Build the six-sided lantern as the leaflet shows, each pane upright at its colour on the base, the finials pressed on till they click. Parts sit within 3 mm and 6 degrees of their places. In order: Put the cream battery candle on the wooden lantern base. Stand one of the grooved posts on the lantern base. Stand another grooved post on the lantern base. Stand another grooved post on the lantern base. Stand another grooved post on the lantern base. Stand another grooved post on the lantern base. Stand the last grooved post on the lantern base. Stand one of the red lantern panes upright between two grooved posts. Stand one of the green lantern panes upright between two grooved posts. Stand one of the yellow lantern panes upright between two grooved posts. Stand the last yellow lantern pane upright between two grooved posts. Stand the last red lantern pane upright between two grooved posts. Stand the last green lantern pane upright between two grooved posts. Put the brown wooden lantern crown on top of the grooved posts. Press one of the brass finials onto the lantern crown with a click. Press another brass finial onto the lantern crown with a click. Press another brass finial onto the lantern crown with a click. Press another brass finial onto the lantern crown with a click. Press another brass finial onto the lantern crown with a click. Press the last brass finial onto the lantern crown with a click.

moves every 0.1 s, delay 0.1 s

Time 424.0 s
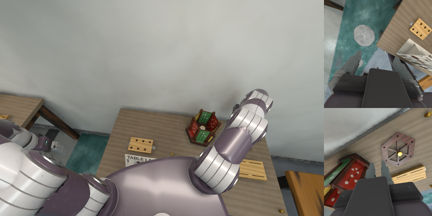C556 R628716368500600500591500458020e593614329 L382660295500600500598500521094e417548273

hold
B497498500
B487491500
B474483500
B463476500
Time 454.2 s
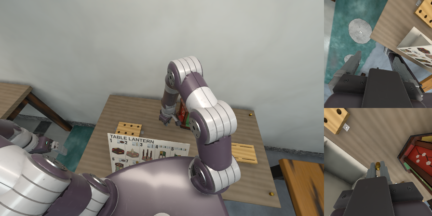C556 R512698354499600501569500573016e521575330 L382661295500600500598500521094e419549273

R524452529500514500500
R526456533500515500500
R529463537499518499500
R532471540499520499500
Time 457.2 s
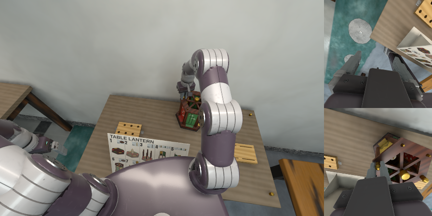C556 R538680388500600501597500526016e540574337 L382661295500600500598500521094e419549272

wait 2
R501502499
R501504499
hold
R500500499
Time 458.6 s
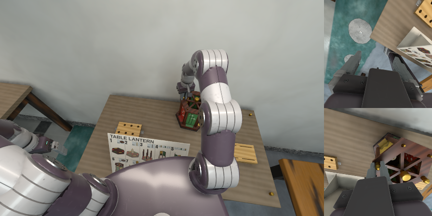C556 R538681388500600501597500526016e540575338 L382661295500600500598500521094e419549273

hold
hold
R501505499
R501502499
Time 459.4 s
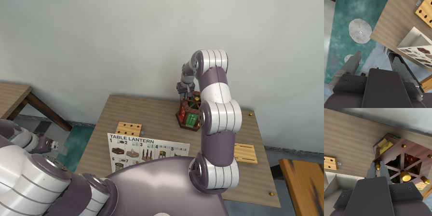C556 R538682388500600501597500526016e540575338 L382661295500600500598500520094e419549273

R501501499499500500514
hold
R501501499
hold
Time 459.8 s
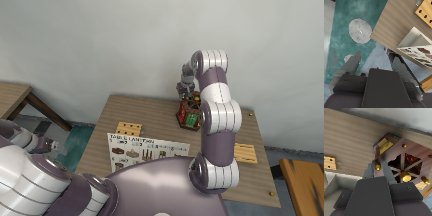C556 R538682388500600500597500526030e540576338 L382661295500600500598500521094e419549272

hold
hold
hold
R500486499500500500506
R502473497
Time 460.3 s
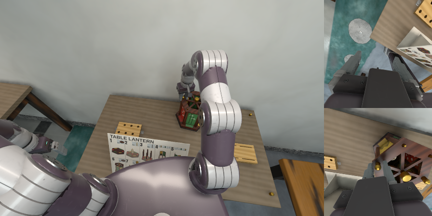C556 R538682388500600500597500526030e540576338 L382661295500600500598500521094e419549272

R511467487
R522470476
R533481465
R540496457
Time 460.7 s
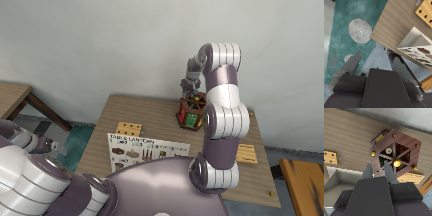C556 R544669382500600501597500526036e543566331 L382661295500600500598500521094e419549272

R543508454
R543513454
R543517455
R542519455
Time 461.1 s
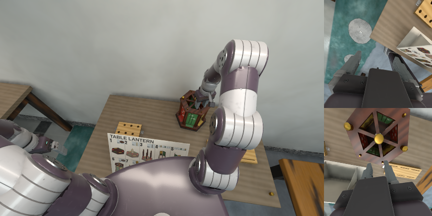C556 R560672363499600501597501526036e551559322 L382661295500600500598500521094e418549273

R542520454
R542520455
R542521455
R542521455
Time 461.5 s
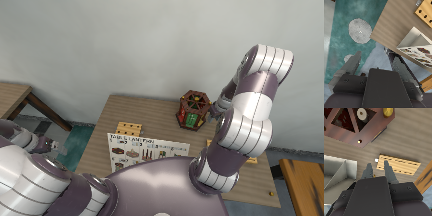C556 R578681345499600501597501526036e563560317 L382661295500600500598500521094e418549273

R542521454499501498500
R541521454
R541521454
R541520454
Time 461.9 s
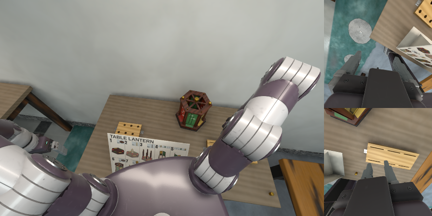C556 R594690326499600501597501525036e578565311 L382661295500600500598500521094e418549273

R541521454
R541521454
R542521454
R541520454
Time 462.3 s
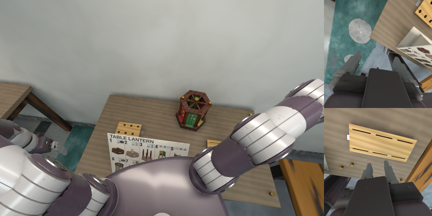C556 R611699308499600501597501525036e593572301 L382661295500600500598500521094e418549273

R541520454
R541520454
R540521454
R540521455
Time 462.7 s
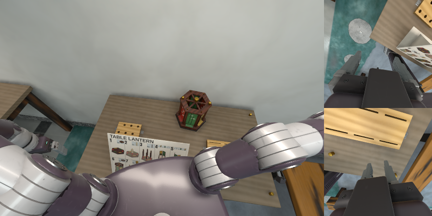C556 R628707290499600501597501525036e606582287 L382661295500600500598500521094e418549273

R540522455
R540522455
R539523456498500498500
R536523459
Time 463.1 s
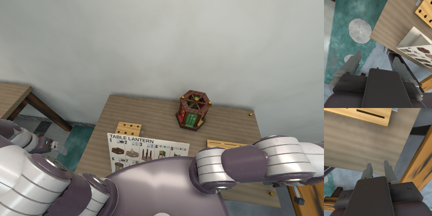C556 R645717272499600501597501525036e614595273 L382661296500600500598500521094e418549273

R527521469
R518517479
R508510490
hold
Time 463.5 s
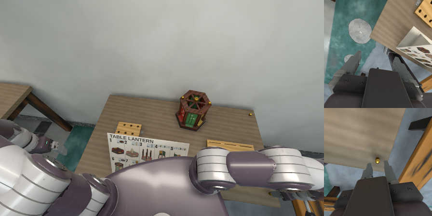C556 R655725260499600500597500525036e617608265 L382660296500600500598500521094e418549273

hold
hold
R500500500
hold
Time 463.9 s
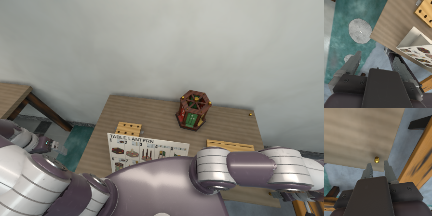C556 R655725260500600500597500525036e618609264 L382661296500600500598500521094e418549273

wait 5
R499499500
R498499500
hold
hold
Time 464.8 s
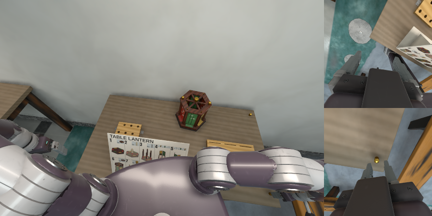C556 R655726260500600500597500525036e618609264 L382661296500600500598500521094e418549273

hold
R497508501
R495517501
R495521501
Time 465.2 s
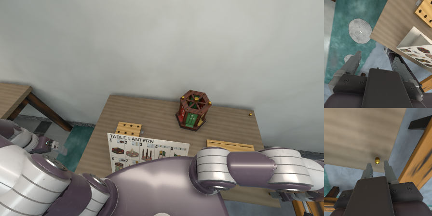C556 R654728260500600500597500525036e618610264 L382661296500600500598500521094e418549273

R498519500
R499511500501500500500
hold
hold
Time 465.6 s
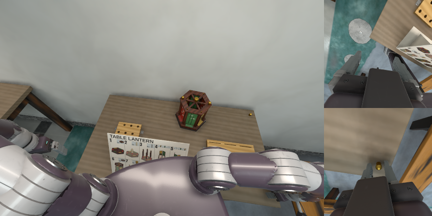C556 R653735260500600501597500525036e618617264 L382661296500600500598500521094e418549273

hold
R499499500499500500464
hold
hold
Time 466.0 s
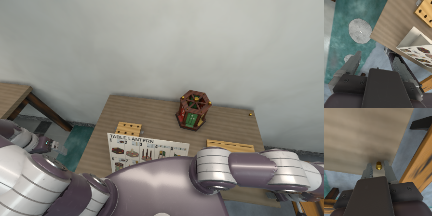C556 R654734260500600500597500525021e618617264 L382661296500600500598500521094e418549273

hold
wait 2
R496493504
R490486510
R481478522
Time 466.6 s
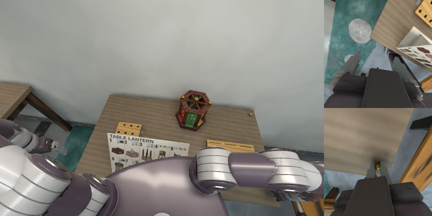C556 R653734261500600500597500525016e618616264 L382661296500600500598500521094e418549273

R470474533
R464472540
R461472543
R460472543
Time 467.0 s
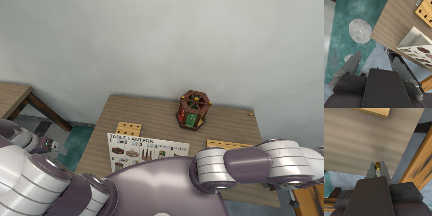C556 R642724273501600499597499525016e615601273 L382661296500600500598500521094e418549273

R460472543e485466532 Le500501500
R461473543
R461473544501499501500
R460473544
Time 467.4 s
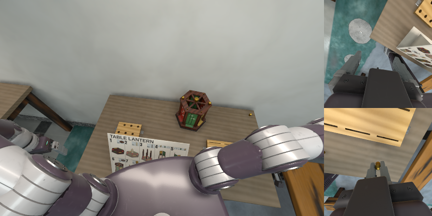C556 R626712291501600499597499525016e608587287 L382661295500600500598500521094e418549273

R459473544501500501500
R460473544
R460472544
R461472543
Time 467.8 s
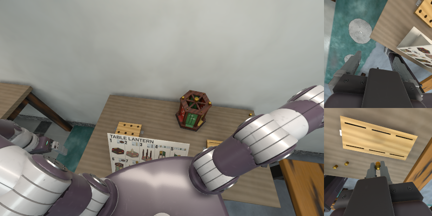C556 R610701309501600500597499525016e595575301 L382661295500600500598500521094e418549273

R460472543501500502500
R460473543
R460473544
R460472544
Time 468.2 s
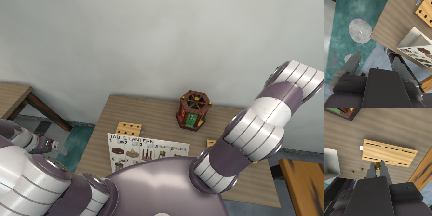C556 R594689327501600500597499525016e579565311 L382661295500600500598500521094e419549273

R460472544
R460473543
R460474543
R462477542
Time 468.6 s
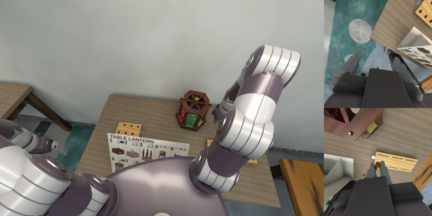C556 R578678345501600500597499525016e563559316 L382661295500600500598500521094e419549273

R465481538
R475491527
R486501515
R495503506
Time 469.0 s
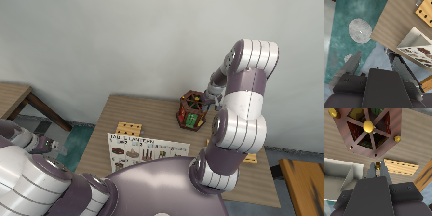C556 R564671360501600499597499525016e554558320 L382661295500600500598500521094e419549272

R499501502501500501500
hold
R501499499
hold
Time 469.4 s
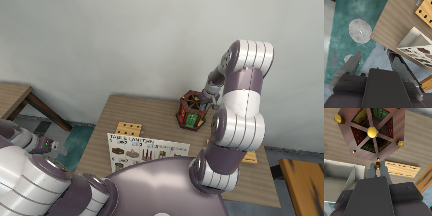C556 R562672362500600500597500525016e554559321 L382661295500600500598500521094e419549272

hold
R500499499
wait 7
R502499498
hold
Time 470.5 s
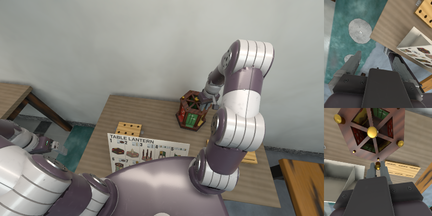C556 R563672362500600500597500525016e554559321 L382661295500600500598500521094e419549273

hold
hold
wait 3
R500508499
R500517499
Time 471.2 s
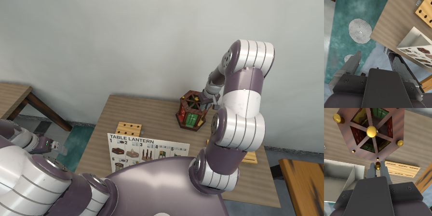C556 R563672362500600500597500525016e554559321 L382661295500600500598500521094e419549272

R500515499
R500509499
R500505500
R500504500
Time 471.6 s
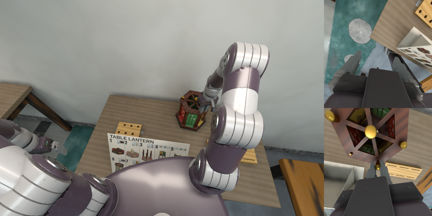C556 R563678362500600500597500525016e554562324 L382661295500600500598500521094e419549272

R501503500
R501503499
hold
R500500499
